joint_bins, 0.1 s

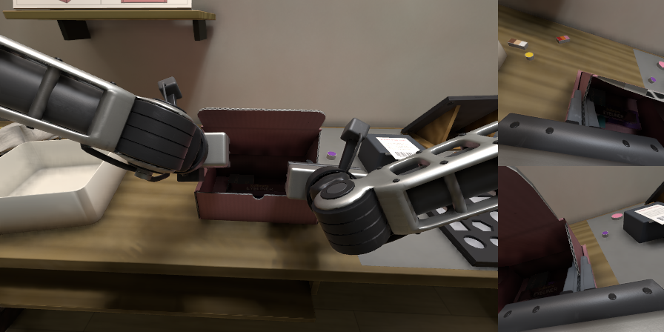R joints 117 27 -123 128 -154 85 122, 505 -95 97, 95 -3 -31, -4 -100 -4, 2. L joints 135 28 -128 125 -124 62 111, 498 109 113, 81 1 -59, 3 -100 4, 2. Torso joints 235. Base. Head 3 32. Camera 129 5 330, 85 5 -53, 6 -100 0

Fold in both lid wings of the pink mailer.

128 128 128 128 128 128 128 7 128 128 128 128 128 128 127 42 128 128 128 128 128 128
